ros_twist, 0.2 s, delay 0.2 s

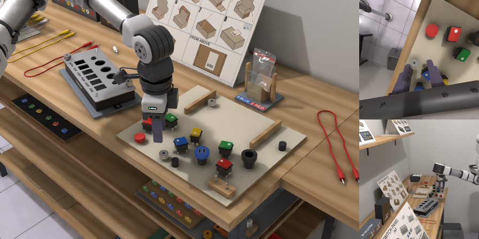R 547 -218 77, 0 2 -100, 83 56 1, 33. Base. Camera -36 -823 736, 59 54 -60, 66 -75 -4

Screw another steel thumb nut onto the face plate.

twist: {linear: {x: 0.000, y: -0.003, z: -0.002}, angular: {x: 0.00, y: 0.01, z: 0.02}}
gripper: {position: 0.033}
cmd_vel: {linear: {x: 0.000, y: 0.000}, angular: {z: 0.00}}
